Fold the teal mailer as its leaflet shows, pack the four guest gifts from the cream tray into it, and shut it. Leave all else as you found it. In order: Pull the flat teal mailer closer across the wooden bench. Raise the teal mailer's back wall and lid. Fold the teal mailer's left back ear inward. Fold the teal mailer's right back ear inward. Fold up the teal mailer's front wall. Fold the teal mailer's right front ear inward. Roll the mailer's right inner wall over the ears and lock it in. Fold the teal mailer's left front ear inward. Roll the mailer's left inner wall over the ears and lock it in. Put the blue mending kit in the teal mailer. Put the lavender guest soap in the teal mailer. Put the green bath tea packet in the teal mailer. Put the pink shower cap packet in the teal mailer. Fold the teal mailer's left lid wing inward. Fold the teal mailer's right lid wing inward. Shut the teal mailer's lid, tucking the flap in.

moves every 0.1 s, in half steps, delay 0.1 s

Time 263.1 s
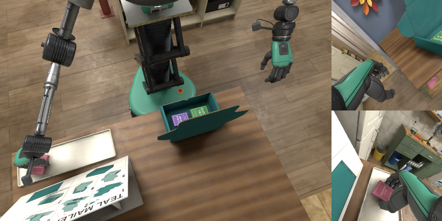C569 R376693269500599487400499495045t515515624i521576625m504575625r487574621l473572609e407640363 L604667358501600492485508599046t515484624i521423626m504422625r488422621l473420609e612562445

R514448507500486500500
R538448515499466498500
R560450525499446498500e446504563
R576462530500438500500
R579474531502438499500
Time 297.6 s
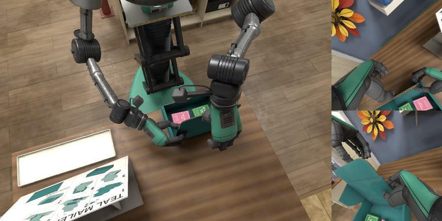C569 R516661296587541528531502405001t516542621i522557624m505558624r488558621l472558609e422657376 L533633288494598520470479593050t514485624i521421625m504420625r488420622l473418609e566606374

hold
hold
L496502511
L491502524e519508507
L489502534
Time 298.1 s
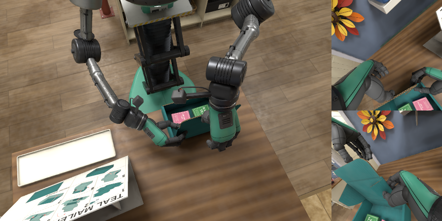C569 R516661296587541529531502405001t516542621i521557624m505558624r488558622l472558609e422657376 L532634289494598520470479593049t514485624i521421625m504420625r488420622l473418609e566607374

L490504536t501501500
L492510535t501503501
Ri499486494m500494497 L491516533t501505501
L491520528t501507501e523510511
Rt502526487i499488495l501498500e495498498 L492524526e524502509
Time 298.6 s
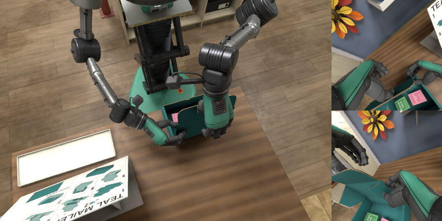C569 R515661297586541529531502405001t514539622i521554623m505557624r488559622l472558609e422657377 L530635298494598519470480593045t515481624i521421625m504420625r488420622l473418609e572611377

Ri498490495 L496518515t501509500e516498506
Rt503528486i498491496m500495498 Le505500502
Ri499493496m500496498l501498499 Lt500510500
Rt504529485i500494497 Lt500511501
Lt500511501
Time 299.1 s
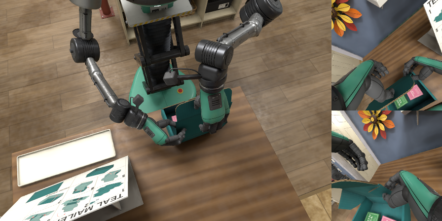C569 R515662297586542529531501405002t513537622i520552623m505557624r488560622l472559610e421656376 L528637301494598520470479593046t516482624i521421625m504420625r488420622l473418609e575611378

Rr500493497l502497499 L499508503497496499500t500512501
Rt505530485l502498499 L499512512492492497500
L496516520487490495500t500511500
Ri500495498 L494520520481494491500t499511500
Rl501497499 L493526519476498491500
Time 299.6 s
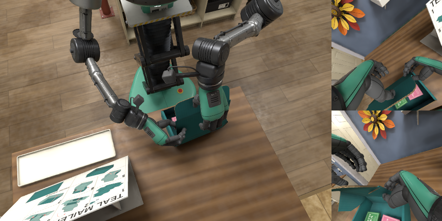C569 R516662297586542529532501405002t512537622i520551622m505557624r488562622l473560609e421657376 L528638303494599514465485592050t516486625i521421625m504420625r488420622l473418609e577612380

Ri500497499 L495532513473500490500
Rt507531484l501497499 L498530510479500492500t499506500
Lt498502500
Rt508531484 L502512499496500497500t498501500
Rl501498499 L501508497t498500500
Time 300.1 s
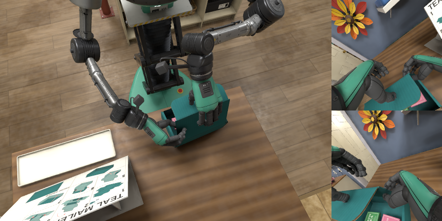C569 R516662297586542529531501405002t512537622i521551622m505557624r488563623l473561609e421657376 L527643305501600497464503593056t516491625i521421625m504420625r488420622l473418609e581617384

Lt498499500
Lt498499500
Rt508530485l501499500 L501508497502500499500t499499500i500501500m500502500r500502500l500502500
Rr501490496 L501514502510498502500t499495500
L500520504519496507500t500494500i500504500r500503500l500503500
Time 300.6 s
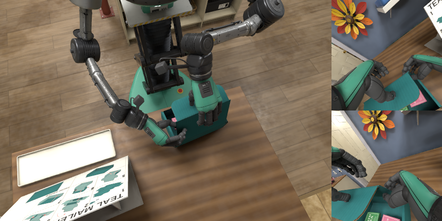C569 R516662297586542529531501405002t513538622i521552623m505558624r488563623l473560609e421657376 L527643306501600497464503593052t516488625i521421625m504421625r488420622l473419609e581617383

Rl500499500 L497528508527496510500t500483498i500510499m500505499
L498530510527496510500t501480496i500513498m500507499r500504500l500504500
Rt508530485r500490496 L497530508519496507500t502474493i500516497m500510498
Rt508529485m500493497l500498500 L501526502t502483496i500510498m500508499r500505500l500504500
L500528500499498498500t501494499i500506500m500504500r500509500l500509500
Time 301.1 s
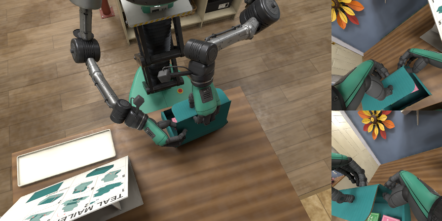C569 R516662297586542529531501405002t514539622i521553623m505559624r488563623l473560609e421656376 L526647308493599515461484591025t516470622i521432624m504429624r488425622l473423609e578618382

L501528497494500496500t500501501i500502500r500509500
Rt509530484 L501526497494500496500t500503501i500500501m500499501r500505500l500505500
Ri499496499m500494498l500497499 Lt500507502i500497501m500498501r500498499l500498500
Lt500510503i500495501m500497501r500495499l500495500
Lt500509503i500496501m500497501r500495500
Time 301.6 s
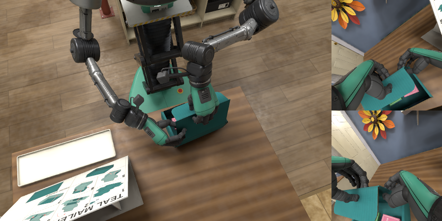C569 R516662297586542529531501405003t513538622i521552623m505558624r488563623l473560609e421657376 L526650308495599511460488591022t515469622i521433625m504432625r488433622l473431609e578620383

Ri500496498m500494497l500498500 Lt500507502
L502510499i500499500m500499500
Rt509530484
Rt508525489i500496499m500495498r500493497
R500506500t503510496i500499499m500498499r500497499l500499500 Lt500501500i500501500m500501500
R498504501t500499500i500501500m500501500r500501500l500501500
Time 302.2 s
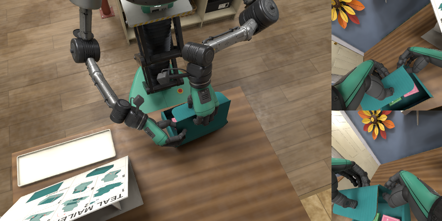C569 R516662297586542529531501405003t514538622i520553623m505558624r488563622l473560609e421657376 L526650308495599511460487591036t515479625i521427625m504427625r488428622l473427609e578620383

R499502503t500499500m500501500r500501500l500502500 Li500502500
R499498503501500502500l500501500 Lt500499499m500501500
R497498504494496501500t500500499i500501500m500501500r500501500l500502500 Lt500497499
R495500504488490499500t501498500i500503501m500503500r500502500l500503500
R495502504477478498500t502493500i500509501m500507500r500505499l500507500 Lt500495500i500501500r500504500l500504500
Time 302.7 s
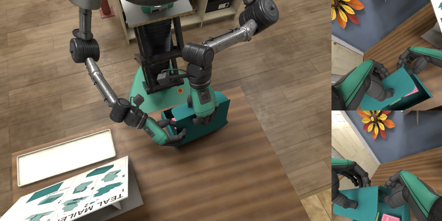C569 R515662298586543529532500405008t513535623i520555623m505560625r488566623l473561609e420657377 L526651308495599512460487591037t515481624i521429625m504429625r488428622l473427609e578620383

R495504503467468500500t503494501i500509501r500503499l499505500 Lt500491499i500504499m500502499r500506500l500505500
R494506501463464502500t503490501i500514500m499508500r500504499l499507500
R495506498465464505500t503492502i500507501m499503501r499500500 Lr500502499
R496506497474466510500t502489502i500506501m499504501r499503500l500506500 Lm500501500r500502499
R497506495484472517500t501491501l500505500
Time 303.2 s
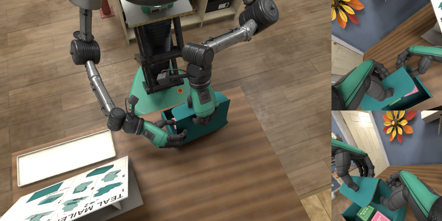C569 R513663299577552538554478419031t516524624i521570625m504570625r488571622l472570609e423655372 L526651308495599512460487591035t515480624i521430625m504430625r488432622l473432609e578620383

R497506495492474521500t500494500i500504500m500504500r500505500l500505500 Lr500501500
R497506493496474524500t499502500i500501500m500502500r500501500l500502500
R497506493498472528500t499500500i500505500m500505500r500505500l500505500
R498506492496474529500t499501500i500503500m500503500r500502500l500503500
R499506494495476527500t499496500i500506500m500506500r500506500l500506500
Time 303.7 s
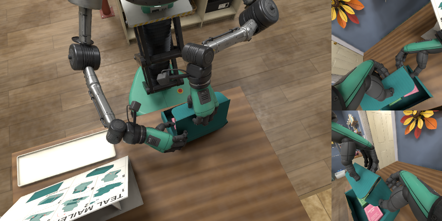C569 R512666298555567549576484437041t516518625i521573625m504574626r487574622l473576609e426647361 L526651308495599512460487591035t515480624i521430625m504430625r488432622l473432609e578620383

R500510496495478522500t499500500i500501500m500501500r500501500l500500499
R502512495494480520500t500495500i500505500m500505500r500505500l500505500
R504516494493482519500t500499500i500501500m500501500r500501500l500501500 Lt500493499
R504518494491482518500t500494500i500506500m500506500r500506500l500507500 Li500502500
R504520494492484515500t500499500i500502500m500501500r500501500l500501500
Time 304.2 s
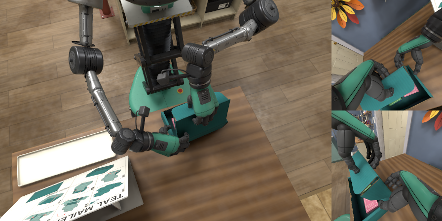C569 R511669296531578554588497453051t515514625i521580625m504580626r487580622l473583609e432640352 L526651308495599512460487591035t515480624i521430625m504430625r488432622l473432609e578620383

R505522496491486513500t500494500i501507500m500506500r500506500l500505500 Lt500494499
R505526496490490511500t500498500i501503500m500502500r500502500l500501500
R505536496490492507500t500492499i501508499m500507499r500507500l500506499
R507544497491494504500t500496500i500504500m500503500r500503500l500502500 Lt500495499
R508548498490496502500t500494500i500506500m500506500r500506500l500503499
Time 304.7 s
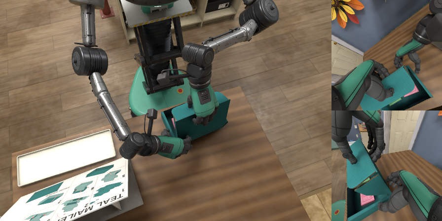C569 R511675295517585550593503462063t515509625i522588625m504585626r487586622l473588609e437636349 L526651308495599512460487591035t515480624i521430625m504430625r488432622l473432609e578620383

R508546498490498502500l500502499
R504534500494498501500 Lt500494499
Lt501493499
Ri499498500l500500501 Lt501492499
Ri499497500
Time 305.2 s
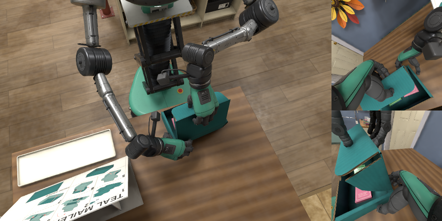C569 R513684294515588545594502465075t515503625i521595625m504591626r487591622l472592608e440638350 L526651308495599512460487591035t515480624i521430625m504430625r488432622l473432609e578620383

Ri499497500l500501500
Ri500497501l500501500 L499504503496500497500t500492499i499503499
Ri500497501 L496508511486500493500
Ri501496501 L493512519478500491500e520508515
Ri501496500 L491516524470500488500
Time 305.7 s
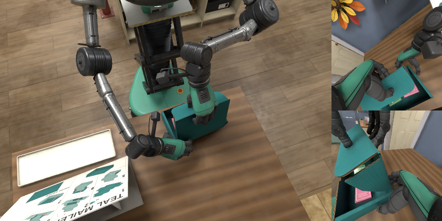C569 R513684294515588545594502465074t515503625i520593626m504591626r487591622l473592608e440638350 L526651309497600508460491591034t515479624i521430625m504430625r488432622l473432609e579621384

L490518527469498486500i500503500r500502499
L489520529467498487500
L489522529469500486500
Ri500497500 L489524529469500486500
L490526527469500486500
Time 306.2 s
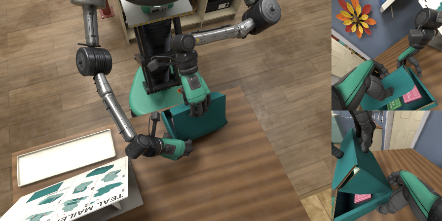C569 R513684294515588545593502464073t515503625i521591625m504591626r487591622l473592608e440638350 L523655315508598482461520590033t515478624i521430625m504429625r488431622l473432609e583624388

Ri500497500 L490528527470500488500t500495499r500501500
L491530524470500488500e499514507
L491534524469498486500
L491532522469498486500
L491532519473500489500
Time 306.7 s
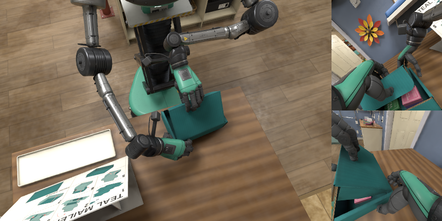C569 R513684294515588545593502464073t515503625i521591625m504591626r487591622l473592608e440638350 L521661320519589458465546581033t515478624i521430625m504430625r488431622l473432609e583629391

L495526513478500491500t500494499i500504499m500503500r500502499l500502500
hold
hold
hold
L500512504487500495500
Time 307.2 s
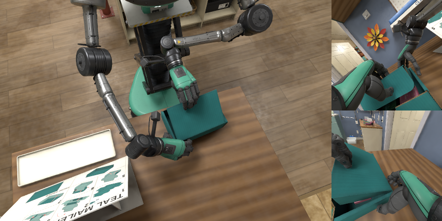C569 R513684294515588545593502465073t515503625i521591625m504591626r487591622l473592608e440638350 L519665323524580445468560573032t515478624i521431625m504430625r487432621l473433609e581632392

L499522512475502490500
L496532515470502488500r500501500e486514502
L495532513473500489500
L496530511478500491500
L498526510483500492500e485526511
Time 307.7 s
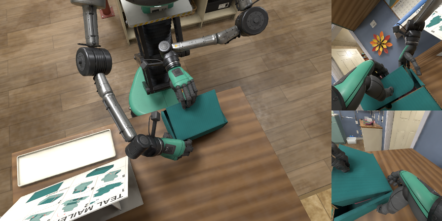C569 R513684294515588545593502465073t515503625i521591625m504591626r487591622l473592608e440638350 L519669325529567432474574562031t515477624i521431625m504431625r487432621l473433609e579635392

L498516505489500496500i500504499m500502499
hold
hold
hold
L501502502503500501500t500497500i500502500m500501500
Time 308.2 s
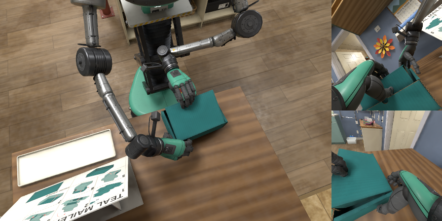C569 R513684294515588545593502465073t515503625i521590625m504591626r487591622l473592608e440638350 L518673326531561427476580556031t515477624i521431625m504431625r487432621l473433609e576638394

Ri501498501 L502502504508500503500t500501500i499500500m500500501r500501500
L500504504511500504500i500499500m500499500r500499500l500499500
L500504504511500506500t500501500i500498500m500498500r500498500l500498500
Ri500498500 L500504504513502505500t500501500i500498500m500498499r500497500l500497500
L500502504516502506500t500499500i500501500m500501500r500499500l500499500
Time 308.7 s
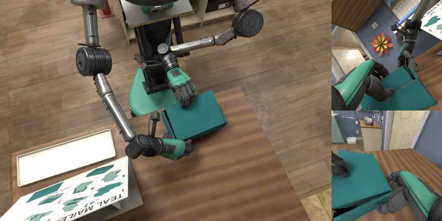C569 R513684294515588545593502464073t515503625i521590626m504591626r487591622l473592608e440638350 L518674327529567432474574561036t515479624i521429625m504428626r487430621l473432609e577638394

Ri500499500 L498504505519500507500t500506500i500495500m500495500r500494500l500494500
L497506508521500508500t500504500i500497500m500496500r500495500l500494500
L497506508525500510500t500510500i500491499m500490499r500490500l500489500
L499504507527500511500t500502500i500496499m500496499r500497500l500493500e510494502
L498508505531500514500t500506500i500492499m500492499r500494500l500493500
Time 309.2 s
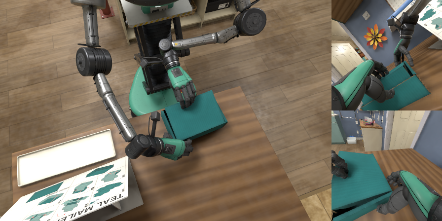C569 R513684294515588545593502465073t515503625i521590626m504591626r487591622l473592608e440638350 L517675329523580445469560574050t515485624i521421625m504420625r487422622l473423609e580638396

Ri500500499 L498510505533500513500t500505500i500492500m500492499r500494500l500493500
L498514505533500513500i500492501m500493500l499493500
L498516505530500512500r500497500
L499520503524500509500
L500520500516500506500i500503500m500501501
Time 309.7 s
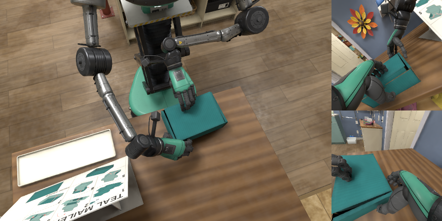C569 R513684294515588545593502465073t515503625i521590625m504591626r487591622l473592608e440638350 L517679331514594468464535586065t515491624i521411625m504411624r487415622l472413609e582638397

L500516500511500504500i500505500m500503501e501498497
Ri500500501 L500514500506500504500
Lm500504500
L501506502503500501500m501505500
hold
Li500502500m501507501
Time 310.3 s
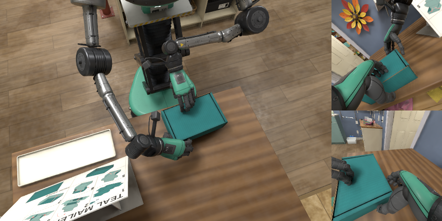C569 R513684294515588545593502465073t515503625i521591626m504591626r487591622l473592608e440638350 L517681331511596474463528588063t515491624i521415625m504411625r487415622l472413609e582638397

hold
L499510503m500508500
L499514503m500508500
L499518503503502501500m500509500
Li500499500m500510500
hold
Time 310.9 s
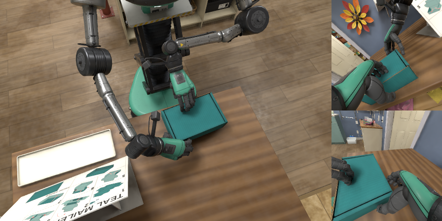C569 R513684294515588545593502465073t515503625i521591626m504591626r487591622l473592608e440638350 L517682331511595473463530588062t515491624i521416625m504412625r487415622l472413609e582638397

Ri500500499 Lm500511500
Lm501512500
hold
Lm501513499
R499500498t500496500i500503501m500503500r500503500l500504498
R498500496t500494500i500505501m500505500r500506500l499506498 L499510503m500514499
R499498494l499505498 L500504504m500514499
R500498491 L499496503508500503500m500515499
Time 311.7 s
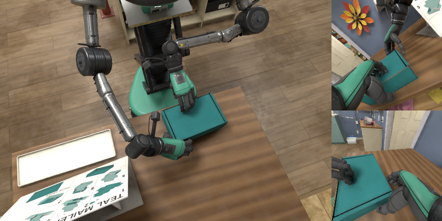C569 R513684294515588545594502465079t515500625i521594626m504593626r487594622l473593608e440638350 L517682331512595472463530588062t515491624i521415625m504413625r487415622l472413609e582638397

R500496491t500497500i500504500m500504500r500504500l500505498 L499490503t500503500i500497500m501510500r500497500l500497500
R497492493t500493499i500505500m500509500r500508500l500507496 L501480502t500508500i500492500m501498501r500491500l501495499
R493482494t500493499i500505500 L508468503504502503500t500512500i500488500m500486502r500488500l501492497
R487448495i500505499 L528452509506508504500i500491500m500482501l500492497
R480412496 L552440513511514504500t500498500i500503500m499493499r500503500l500501500e567458524
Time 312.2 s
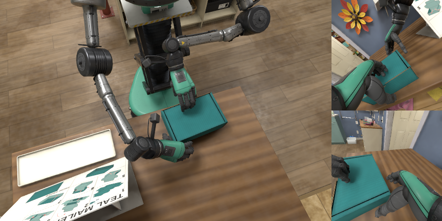C569 R512683292515588545594502465096t515491624i521601626m503603626r487604622l472601604e440637349 L517678332510597476463526589070t515498624i521408625m505418626r487407622l473408608e583637397

R475398499t500498500i500503499m501502500r500502499l500502499 L573438519512520503500t500499500i500501500m500494499r500501500l499497499e588444541
R468410502499502503500t500498499i500502499 L584444524512522503500t500505500i500495500m500491499r500495500l499495498e593440558
R454438515494508505500 L592456527512524503500t500513499i500490500m500485500r500488500l499489495
R438458529486516509500 L598464525512524501500i500492500m500488500
R421476548477526513500 L600474524512524501500i500494499m500493500r500493500
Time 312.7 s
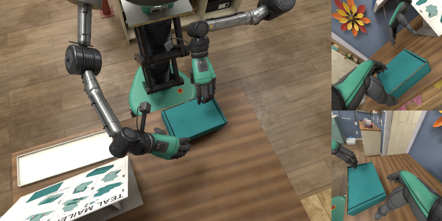C569 R505662292515589543593502462096t515488623i521603625m504606626r487606621l472605602e431634348 L534664337504599485478516596091t515506624i521400626m504401625r487400622l472401605e603624409

R412480561470534516500e361506570 L600478526510522502500
R406482573466538521500 L603480527510522502500
R406482577462540522500 L605482526509522500500
R417484572466536521500 L596484521509520500500
R430488562471530518500 L583486516507516501500
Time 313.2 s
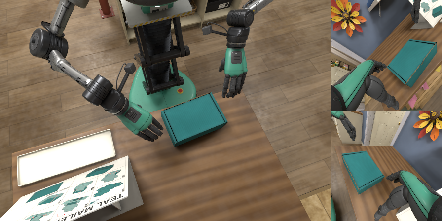C569 R483657306509599513577501436096t515488623i521602625m504606626r487607621l472605602e397633365 L560659344501600493498507600096t515512623i521395624m504394625r487393622l472397603e617609435

R456492538482518513500 L552492511504510500500
R483498515492508506500 L524498504
hold
hold
hold
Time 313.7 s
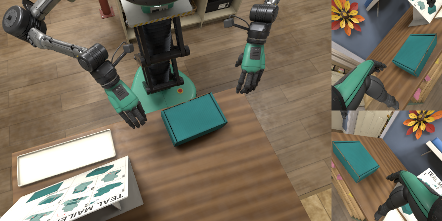C569 R473656314502600497567497426096t515488623i521602625m504606626r487607621l472605602e384624375 L571657347500600496506504600096t515512623i521394624m504394625r487393622l472397603e619603445

hold
hold
R499498503 L497500504
hold
hold
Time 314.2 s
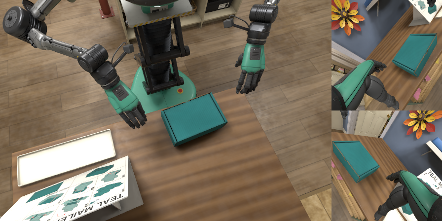C569 R473656314502600498567497426096t515488623i521602625m504606626r487607621l472605602e384624375 L571657347500600496506504600096t515512623i521394624m504394625r487393622l472397603e619604445

L500500500
hold
hold
hold
hold
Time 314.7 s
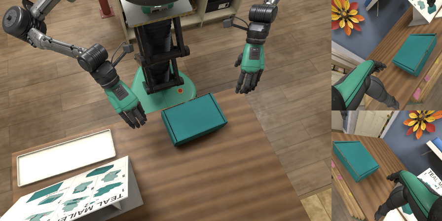C569 R473656314502600498567497426096t515488623i521602625m504606626r487607621l472605602e383624375 L571657347500600496506504600096t515512623i521394624m504394625r487393622l472397603e619604445

R500500500
hold
hold
hold
hold
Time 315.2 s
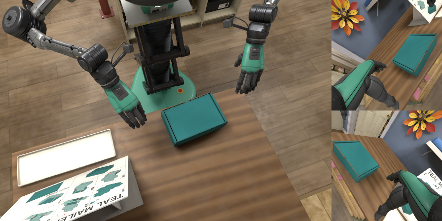C569 R473656314502600498567497426096t515488623i521602625m504606626r487607621l472605602e384624375 L571657347500600496506504600096t515512623i521394624m504394625r487393622l472397603e619604445

done
